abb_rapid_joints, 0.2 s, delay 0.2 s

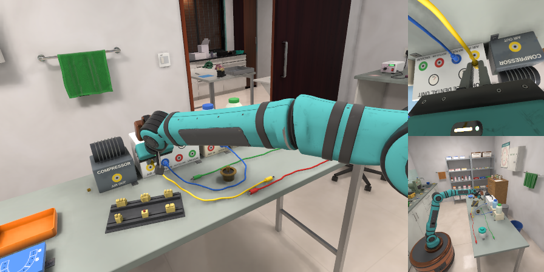R joints -40 19 82 -25 40 38, 807 549 101, 66 20 -72, -28 96 0, 13. Camera 37 513 496, 90 -19 -39, -24 -97 -8
MoveAbsJ [-40.2,18.6,82.5,-25.3,40.5,37.6], vmax, fine, tool0;
g_MoveTo 12.7;

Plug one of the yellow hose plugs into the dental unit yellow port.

MoveAbsJ [-40.0,20.5,85.3,-30.2,36.2,43.6], vmax, fine, tool0;
g_MoveTo 0.3;
